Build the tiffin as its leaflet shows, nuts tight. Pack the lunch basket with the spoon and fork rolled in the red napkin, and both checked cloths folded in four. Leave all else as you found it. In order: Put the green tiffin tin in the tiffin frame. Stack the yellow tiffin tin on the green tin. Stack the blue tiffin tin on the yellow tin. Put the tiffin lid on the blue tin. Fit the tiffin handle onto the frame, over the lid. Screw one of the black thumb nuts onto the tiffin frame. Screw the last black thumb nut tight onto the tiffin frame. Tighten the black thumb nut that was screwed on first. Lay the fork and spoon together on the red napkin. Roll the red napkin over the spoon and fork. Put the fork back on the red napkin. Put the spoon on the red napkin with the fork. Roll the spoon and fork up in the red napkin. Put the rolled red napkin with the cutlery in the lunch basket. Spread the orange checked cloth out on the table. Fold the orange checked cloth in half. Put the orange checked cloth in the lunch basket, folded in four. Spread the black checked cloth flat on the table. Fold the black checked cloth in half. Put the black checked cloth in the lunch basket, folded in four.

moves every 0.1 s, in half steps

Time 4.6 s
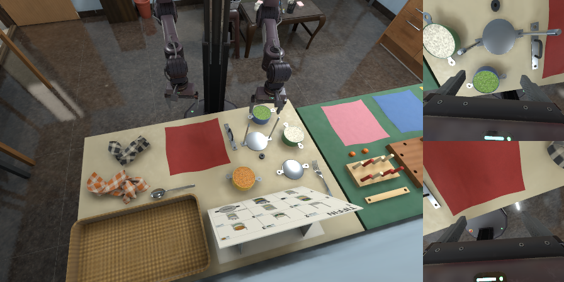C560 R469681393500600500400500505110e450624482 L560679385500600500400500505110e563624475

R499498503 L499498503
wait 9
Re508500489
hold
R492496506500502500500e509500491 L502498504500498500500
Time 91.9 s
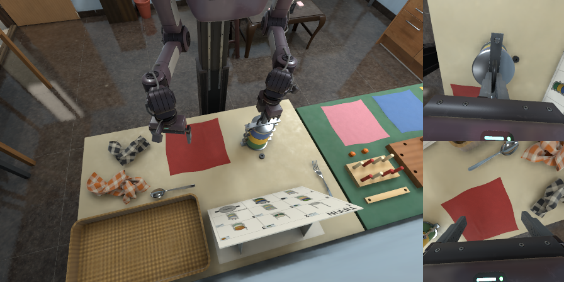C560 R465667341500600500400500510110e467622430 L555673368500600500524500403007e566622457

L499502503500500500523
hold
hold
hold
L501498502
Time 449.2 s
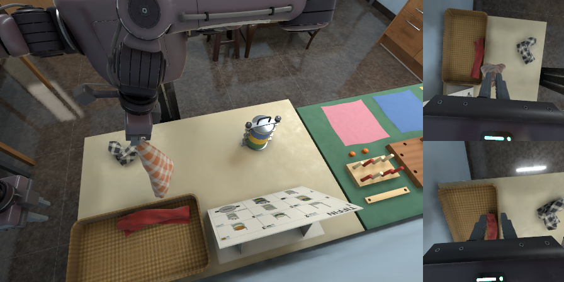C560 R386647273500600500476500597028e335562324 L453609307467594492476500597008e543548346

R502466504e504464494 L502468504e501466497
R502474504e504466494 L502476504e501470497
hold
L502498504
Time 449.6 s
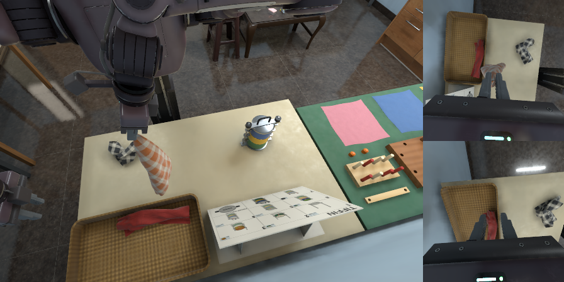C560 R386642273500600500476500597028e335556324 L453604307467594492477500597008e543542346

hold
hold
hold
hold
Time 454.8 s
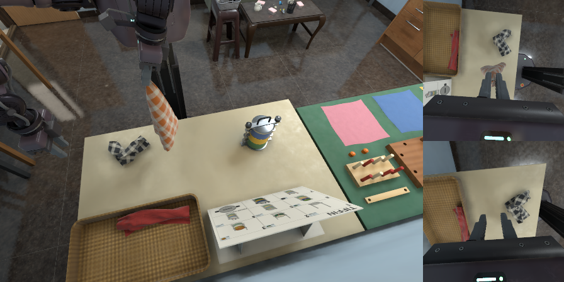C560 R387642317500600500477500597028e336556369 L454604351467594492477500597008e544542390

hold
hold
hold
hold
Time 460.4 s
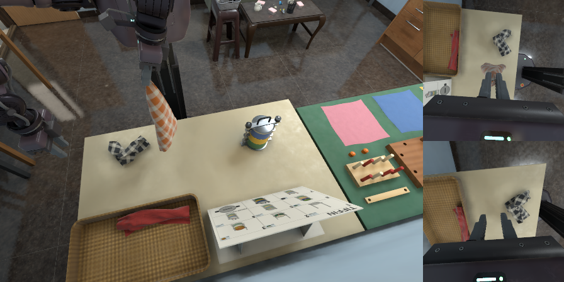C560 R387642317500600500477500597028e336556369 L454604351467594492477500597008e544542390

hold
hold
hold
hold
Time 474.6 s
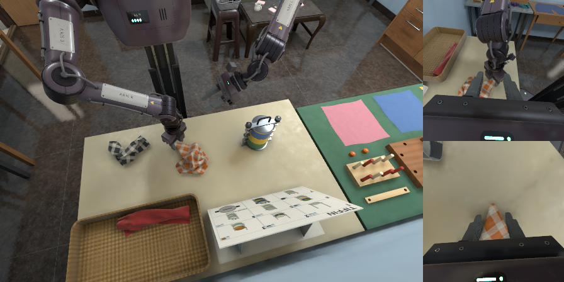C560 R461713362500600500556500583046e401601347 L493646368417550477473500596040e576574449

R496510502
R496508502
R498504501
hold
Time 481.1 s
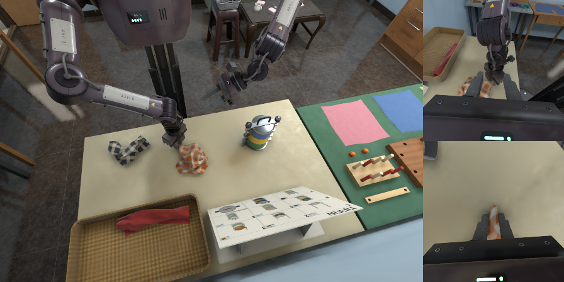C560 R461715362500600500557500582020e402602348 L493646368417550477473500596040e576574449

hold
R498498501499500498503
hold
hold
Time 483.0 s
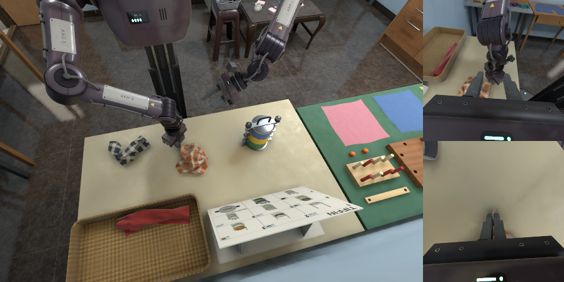C560 R461715362500600500557500582003e401602348 L493646368417550477473500596040e576574449

R498486501
R498474501
R498470501
R497472499
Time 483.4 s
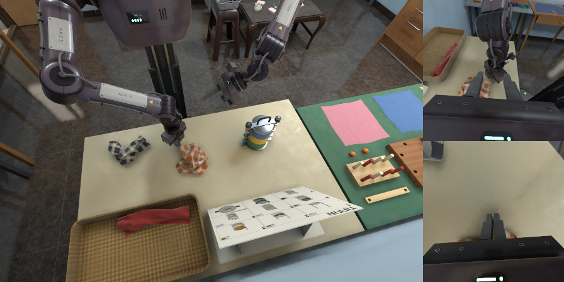C560 R461711362500600500557500582003e400600347 L493646368417550477473500596040e576574449

R498472501
R500470500
R497470499
R497474499
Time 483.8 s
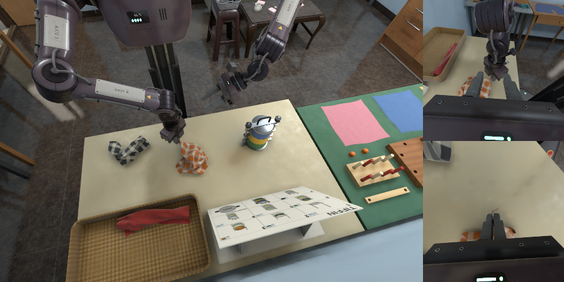C560 R461704362500600500557500582003e399597345 L493646368417550477473500596040e576574449

R498484501
hold
hold
R498498501
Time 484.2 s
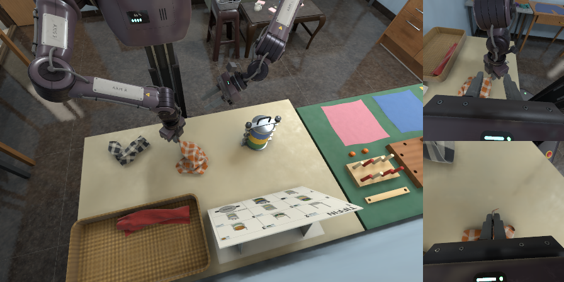C560 R461702362500600500557500582003e399596345 L493646368417550477473500596040e576574449

R497492499
R498466492
R497436484499500498500
R497422479
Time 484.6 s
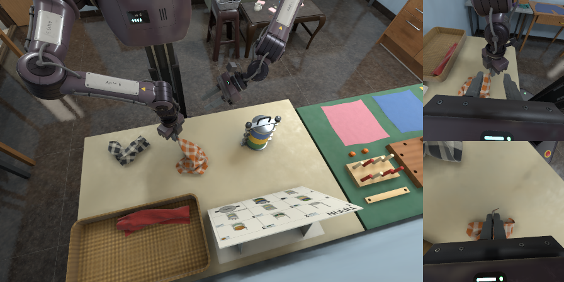C560 R461693359501600500557500582003e396591344 L493646368417550477473500596040e576574449

R496420482497500499500
R496420482497500499500e484448490
R497420481499500498500
R497420481499500498500e484446495
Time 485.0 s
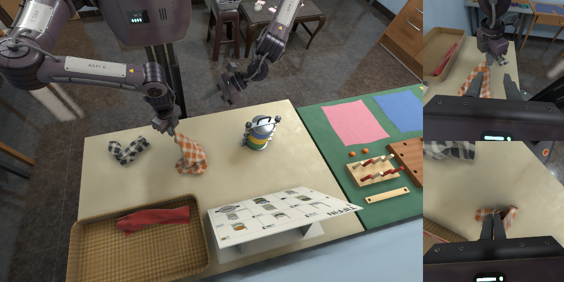C560 R460675355503600498557500582003e392580342 L493646368416550477473500596040e576574449

R496424482e492434497 Le498500496
R490432485499500498500e489440501
R488440488e481444503
R484444490498500496500e478444506
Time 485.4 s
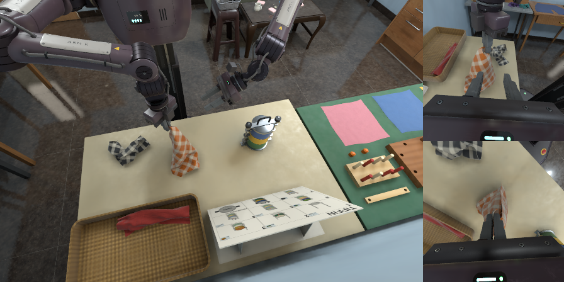C560 R459660351504600497557500582003e389567342 L493646368417550477473500596040e576575449

R482442491e475448508
R482442491499500498500e478446511
R484444490497500499500e479448512 Le500504496
R484444490496500497500e473458513
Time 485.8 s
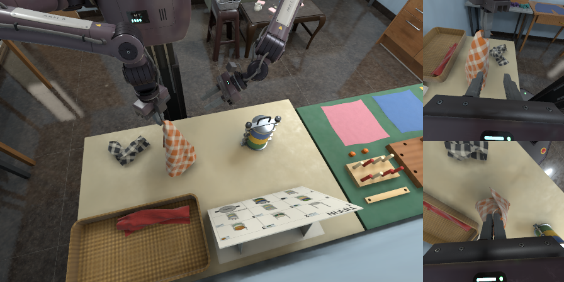C560 R455648349506600495556501583003e383555344 L493646368417550477473500596040e576575449

R484444490e473466513
R482444491499500498500e476456519
R482444491499500498500e475454521
R483442493498500496500e472464520
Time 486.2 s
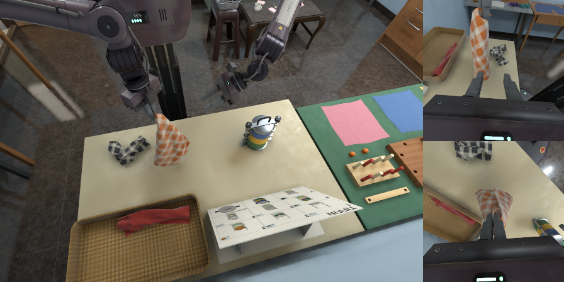C560 R452635346508600494557500582003e377545348 L493646368417550477473500596040e576575450

R485444492
R488454495499500498500
R495464498499500498500e492476515
R496470500499500498500e496466520
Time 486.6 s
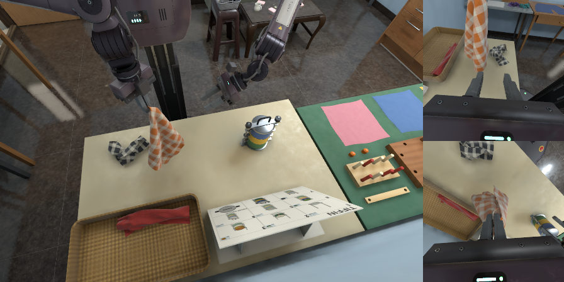C560 R450626345509599494557500582003e372540352 L493646368417550477473500596040e576575450

R496470500497500499500e495472516
R496468500e492484511
R496468500499500498500e491490509
R497468499498500496500e491490509
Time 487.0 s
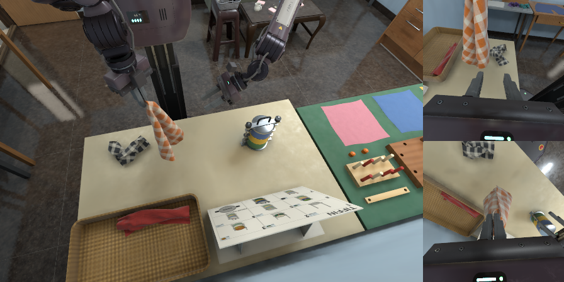C560 R450619345511599492557500582003e370535355 L493646368417550477473500596040e576575450

R497470499
R496482500
R496494502
hold
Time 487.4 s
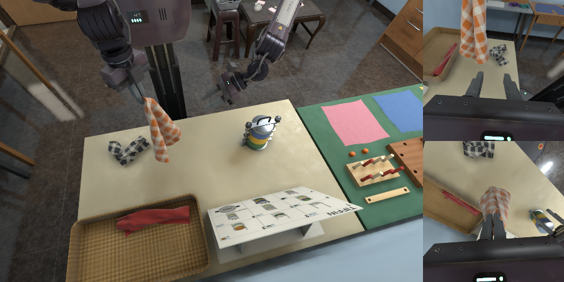C560 R450616344511599492557500582003e369534357 L493646368417550477473500596040e576575449

hold
hold
hold
hold
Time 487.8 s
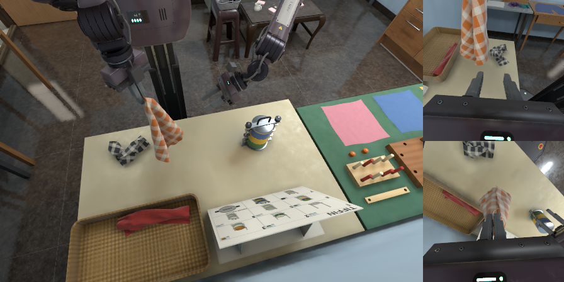C560 R450616344511599492557500582003e369534357 L493646368417550477473500596040e576575449

R495500503
hold
hold
hold
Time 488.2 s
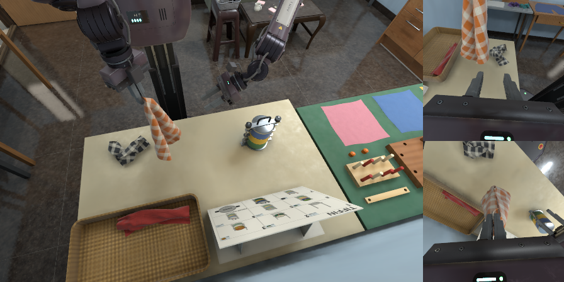C560 R450616344511599492557500582003e369534357 L493646368417550477473500596040e576575449

hold
hold
hold
hold
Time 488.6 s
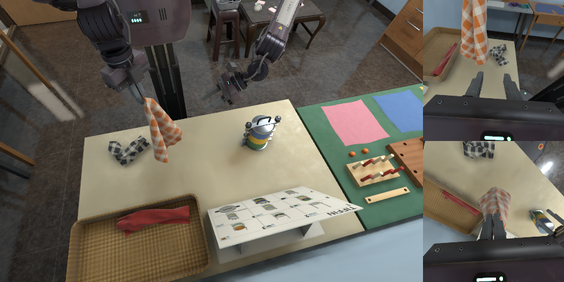C560 R450616344511599492557500582003e369534357 L493646368417550477473500596040e576575449

hold
hold
hold
hold
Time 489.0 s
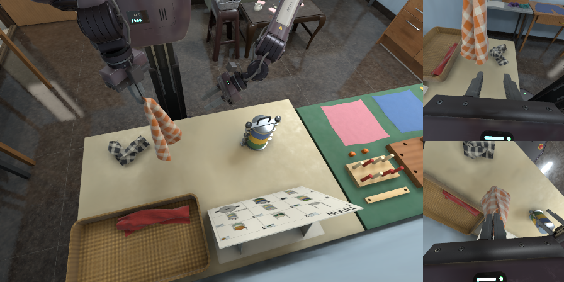C560 R450616344511599492557500582003e369534357 L493646368417550477473500596040e576575449

hold
hold
hold
hold
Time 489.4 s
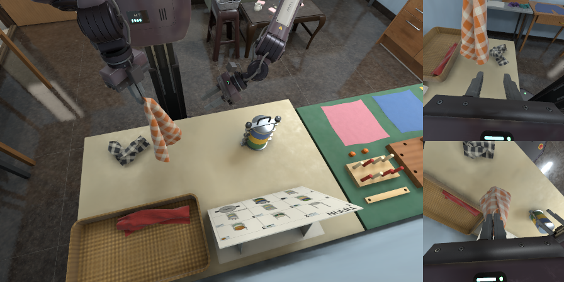C560 R450616344511599492557500582003e369534357 L493646368417550477473500596040e576575449

hold
hold
hold
hold
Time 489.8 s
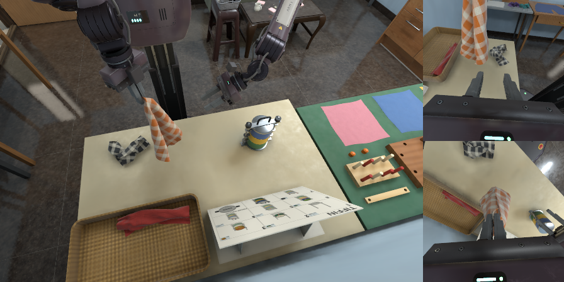C560 R450616344511599492557500582003e369534357 L493646368417550477473500596040e576575449

hold
hold
hold
hold
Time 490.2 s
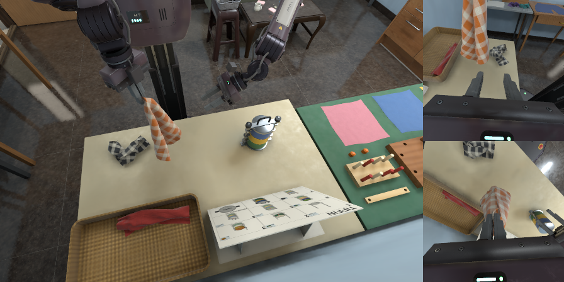C560 R450616344511599492557500582003e369534357 L493646368417550477473500596040e576575449

hold
hold
hold
hold
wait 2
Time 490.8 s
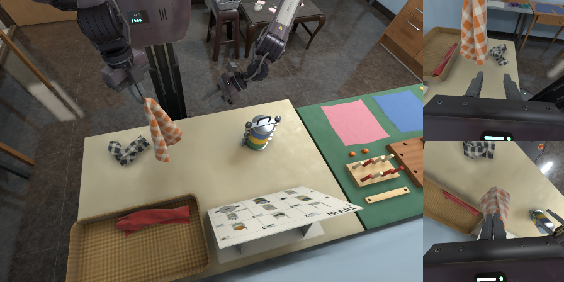C560 R450616344511599492557500582003e369534357 L493646368417550477473500596040e576575449

hold
hold
hold
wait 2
R496498502499508498500
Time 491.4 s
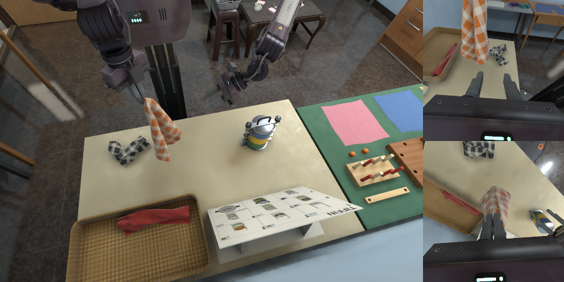C560 R450616344511599492557500582003e369534357 L493646368417550477473500596040e576575449

R496496500499516498500e503490505
R494496501502522499500e506480513
R495498503503524501500
R496498504502526499500
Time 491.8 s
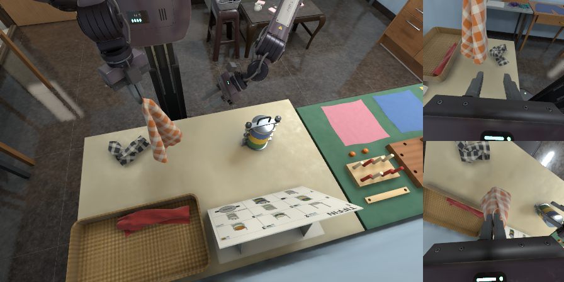C560 R449616344510599491570499571003e369531358 L493646368417550477473500596040e576575450

R495498503502526499500
R494498501503526501500
R495498503503526501500
R495498503502526499500e507488505
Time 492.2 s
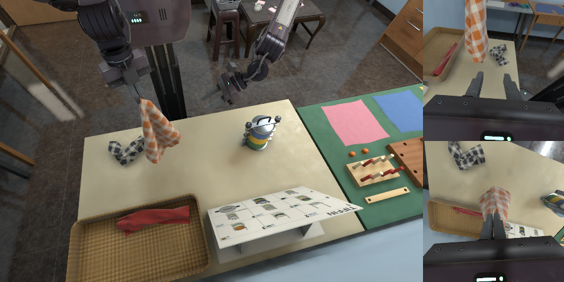C560 R449615344508599491583498555003e370532358 L493646368417550477473500596040e576575450

R495498503502526499500e509478513
R494496505503526501500
R494496505503526501500
R494498501502526499500
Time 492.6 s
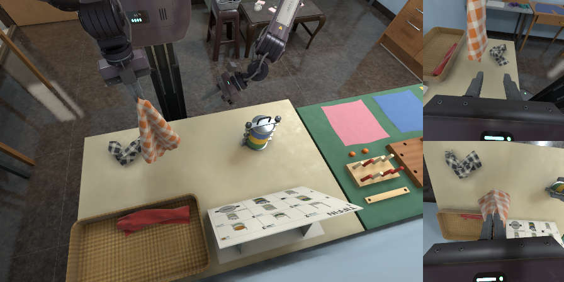C560 R448615345506599492593498538003e371529359 L493646368417550477473500596040e576575450

R494498501502526499500
R495498503503526501500
R496498504503526501500
R496498504502524499500e505490506
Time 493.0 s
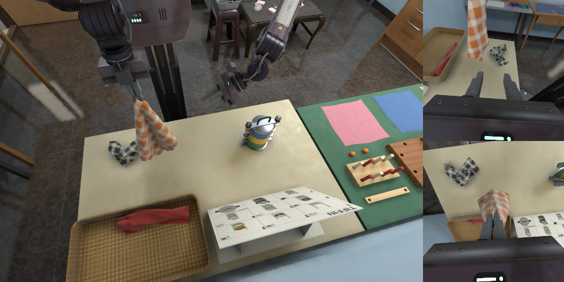C560 R447615345504600493598497518003e372530359 L493646368417550477473500596040e576575449

R495498503502524499500e506480513
R495496503503526501500
R496498504504526500500
R495498503504526498500
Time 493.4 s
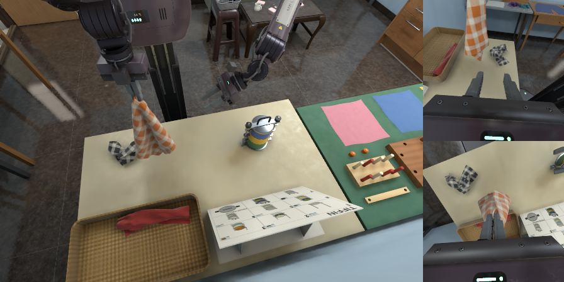C560 R447615345503600494600497499003e373527360 L493646368417550477473500596040e576575449

R494498501502526499500
R493498504503526501500
R496498504503526501500e505496502
R496498504502526499500e507488510
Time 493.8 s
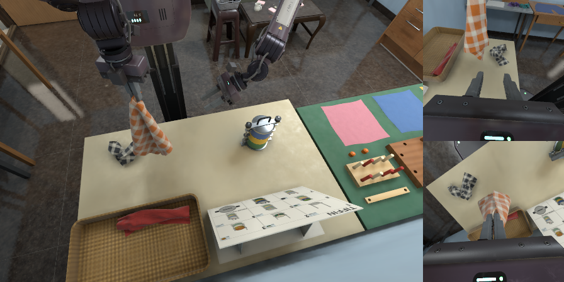C560 R446614345502600496598497478003e373528360 L493646368417550477473500596040e576575449

R496496504502526499500e506484513
R495496503503526501500
R495498503503526501500
R495500503502526499500
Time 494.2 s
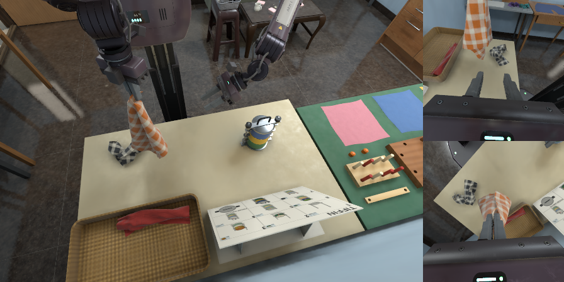C560 R446614346501600497591498459003e373526361 L493646368417550477473500596040e576575449

R495498503502526499500
R493496504503524501500
R494496505503524501500
R496498504502526499500e502500499
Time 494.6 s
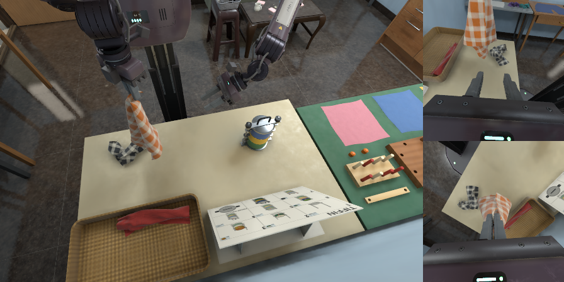C560 R445614346500600499582499442003e373527360 L493646368417550477473500596040e576575449

R495498503502526499500e503492505
R495498503502526499500e505486511
R496498504500526500500
R495500503500516500500
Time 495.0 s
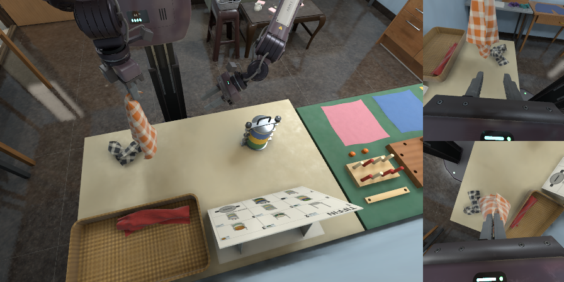C560 R445613347500600500569500428003e373525362 L493646368417550477473500596040e576575449

R496500502
hold
hold
hold
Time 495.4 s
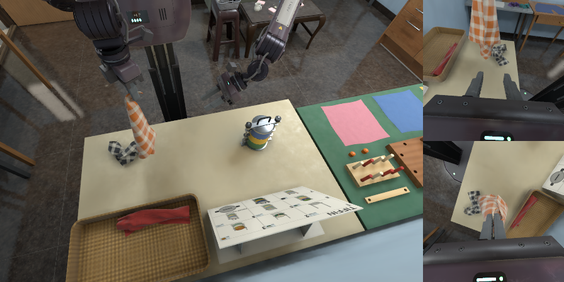C560 R445614346500600500569500428003e372525362 L493646368417550477473500596040e576575449

hold
hold
hold
hold
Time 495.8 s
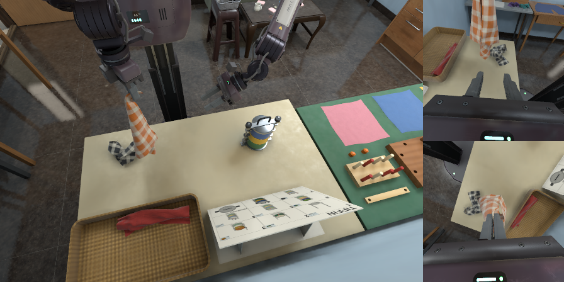C560 R445614346500600500569500428003e373525362 L493646368417550477473500596040e576575449

hold
hold
hold
hold
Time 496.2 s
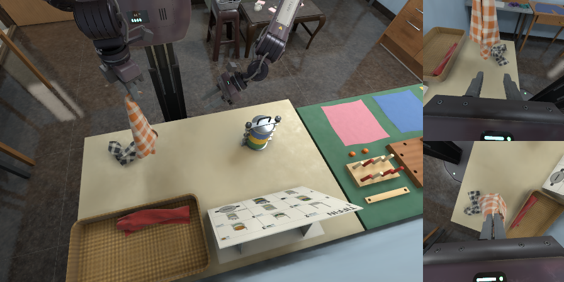C560 R445614346500600500569500428003e373525362 L493646368417550477473500596040e576575449

hold
hold
hold
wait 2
L479506495497490504490
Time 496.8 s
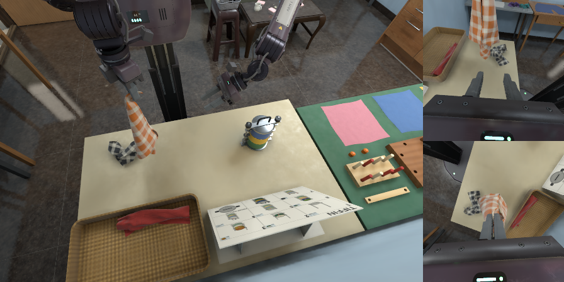C560 R445614346500600500569500428003e373525362 L493646367417549475472500596040e576575449

L460512486495478507500
L453514485494474510500
L455512486494474510500
L455512486495474512500e500520478
